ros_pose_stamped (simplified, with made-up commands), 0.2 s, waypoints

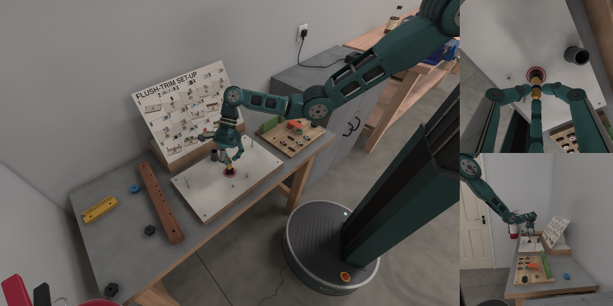R 563 158 100, 0 0 -100, -7 -100 0, 22, tips 0 -19 152, 17 10 152, -17 10 152. Base. Camera 340 663 709, 27 -63 -72, -94 -35 -5
pose: {position: {x: 0.5633, y: 0.1579, z: 0.0997}, orientation: {x: 0.999, y: -0.033, z: -0.002, w: 0.001}}
gripper: {position: 0.0220}
thumb: {thumb_x: 0.0000, thumb_y: -0.0186, thumb_z: 0.1517}
index: {index_x: 0.0170, index_y: 0.0098, index_z: 0.1520}
middle: {middle_x: -0.0169, middle_y: 0.0098, middle_z: 0.1521}
base: {forward: 0.0000, left: 0.0000, turn_left: 0.000}

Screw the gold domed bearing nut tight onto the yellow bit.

pose: {position: {x: 0.5647, y: 0.1585, z: 0.0996}, orientation: {x: 0.979, y: 0.205, z: -0.001, w: 0.002}}
gripper: {position: 0.0152}
thumb: {thumb_x: 0.0000, thumb_y: -0.0156, thumb_z: 0.1527}
index: {index_x: 0.0140, index_y: 0.0078, index_z: 0.1530}
middle: {middle_x: -0.0129, middle_y: 0.0078, middle_z: 0.1531}
base: {forward: -0.0002, left: 0.0000, turn_left: 0.000}
